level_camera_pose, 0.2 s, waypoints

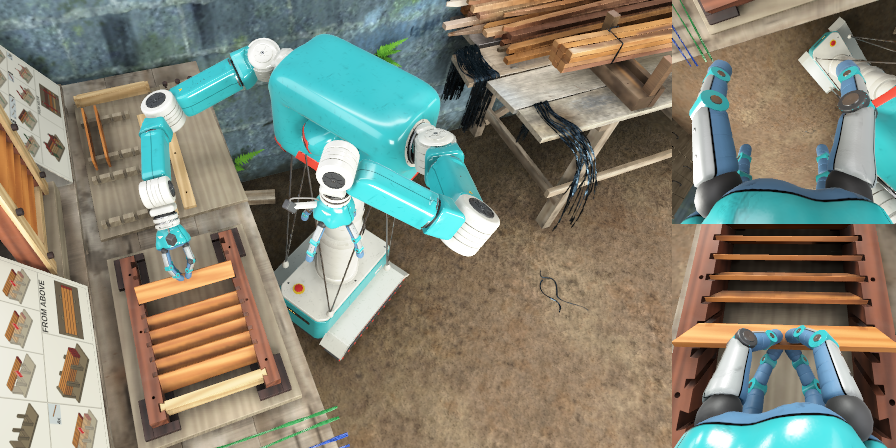R -310 1163 668, 29 70 -65, -84 52 19, 9, tips 0 -11 122, 11 0 123, 0 11 122, -10 0 123. L 46 910 630, 0 100 0, -79 0 61, 126, tips 0 73 123, 73 0 123, 0 -73 123, -73 0 123. Base. Camera 1253, 5 81 58, 100 -6 0
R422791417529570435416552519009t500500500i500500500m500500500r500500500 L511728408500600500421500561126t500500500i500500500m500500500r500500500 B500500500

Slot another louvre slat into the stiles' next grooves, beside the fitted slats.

R423791417529570434416552519000t500509495i487498493m501490495r513498493
